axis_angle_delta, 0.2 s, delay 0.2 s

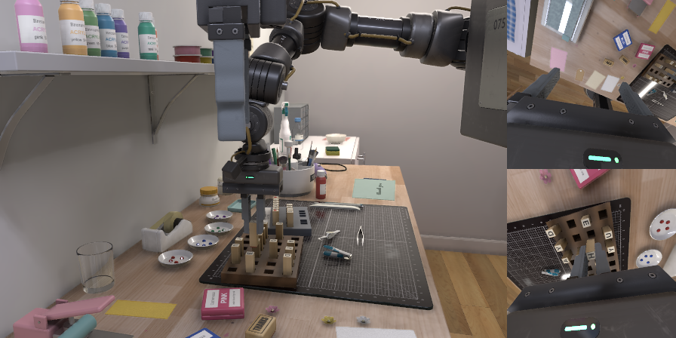R 554 -108 815, 0 1 -100, 98 -21 0, 14. L 559 299 1070, 0 0 -100, 0 -100 0, 110. Base. Camera 537 675 1106, 2 -98 -22, -100 -2 -2

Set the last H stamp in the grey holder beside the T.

right position: -2.3 -7.5 2.7; rotation: 0.00 0.02 -1.00 39.3; gripper: 1.0
left position: 0.0 -0.1 0.0; rotation: 0.79 -0.60 0.11 0.1
base: 0.0 0.0 0.0
